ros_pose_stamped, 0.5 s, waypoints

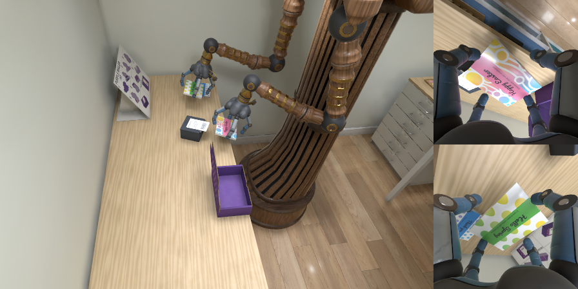R 578 -249 125, 31 0 -95, 93 -21 30, 135, tips 0 -77 179, 80 0 179, 0 78 179, -80 -1 179. L 439 111 125, 31 0 -95, -92 26 -30, 135, tips 0 78 179, 80 0 179, 0 -77 179, -79 -1 179. Base. Camera 712 1127 1107, -14 -67 -73, -99 16 5
right_pose: {position: {x: 0.5783, y: -0.2490, z: 0.1248}, orientation: {x: 0.767, y: 0.622, z: 0.121, w: 0.100}}
right_gripper: {position: 0.1355}
right_thumb: {thumb_x: 0.0000, thumb_y: -0.0774, thumb_z: 0.1788}
right_index: {index_x: 0.0795, index_y: -0.0002, index_z: 0.1786}
right_middle: {middle_x: 0.0002, middle_y: 0.0777, middle_z: 0.1786}
right_ring: {ring_x: -0.0796, ring_y: -0.0006, ring_z: 0.1786}
left_pose: {position: {x: 0.4387, y: 0.1105, z: 0.1247}, orientation: {x: -0.602, y: 0.783, z: -0.095, w: 0.122}}
left_gripper: {position: 0.1352}
left_thumb: {thumb_x: 0.0000, thumb_y: 0.0777, thumb_z: 0.1789}
left_index: {index_x: 0.0797, index_y: 0.0002, index_z: 0.1786}
left_middle: {middle_x: -0.0002, middle_y: -0.0770, middle_z: 0.1785}
left_ring: {ring_x: -0.0794, ring_y: -0.0005, ring_z: 0.1786}
base: {forward: 0.0000, left: 0.0000, turn_left: 0.000}

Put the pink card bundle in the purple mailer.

right_pose: {position: {x: 0.5781, y: -0.2491, z: 0.1250}, orientation: {x: 0.767, y: 0.622, z: 0.121, w: 0.100}}
right_gripper: {position: 0.1352}
right_index: {index_x: 0.0465, index_y: 0.0009, index_z: 0.1746}
right_middle: {middle_x: 0.0002, middle_y: 0.0773, middle_z: 0.1786}
right_ring: {ring_x: -0.0446, ring_y: 0.0003, ring_z: 0.1746}
left_pose: {position: {x: 0.4385, y: 0.1104, z: 0.1250}, orientation: {x: -0.602, y: 0.783, z: -0.095, w: 0.123}}
left_gripper: {position: 0.1349}
left_thumb: {thumb_x: 0.0000, thumb_y: 0.0779, thumb_z: 0.1787}
left_index: {index_x: 0.0457, index_y: -0.0007, index_z: 0.1746}
left_middle: {middle_x: -0.0002, middle_y: -0.0767, middle_z: 0.1785}
left_ring: {ring_x: -0.0444, ring_y: 0.0005, ring_z: 0.1746}
base: {forward: -0.0022, left: 0.0068, turn_left: 0.000}
